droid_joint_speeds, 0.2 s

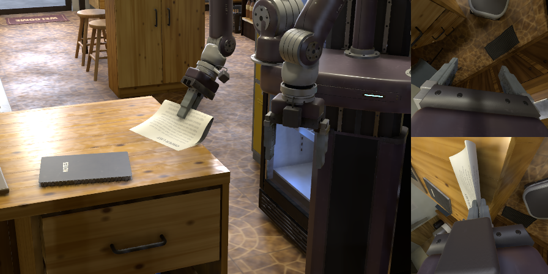R joints 121 16 60 106 86 38 -93, 63 -446 945, 56 -25 -79, -72 34 -61, 6. L joints -32 36 11 98 0 35 32, 412 -36 1027, 0 0 -100, 0 100 0, 94. Torso joints 814. Camera 1592 280 1541, -85 -37 -36, -40 92 0

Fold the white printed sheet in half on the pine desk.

[0.06, 0.10, 0.10, -0.13, 0.03, -0.10, -0.10, 0.95, 0.00, 0.00, 0.00, 0.00, 0.00, 0.00, 0.00, 0.00, 0.000]
